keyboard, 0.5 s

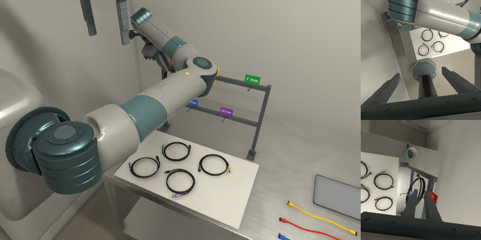R -60 513 1030, 30 89 36, 39 -46 80, 21. L -222 278 768, 0 100 0, 85 0 -53, 128. Camera 917, 0 62 78, 100 0 0

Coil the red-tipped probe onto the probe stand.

R> a21 r77 s48 z19
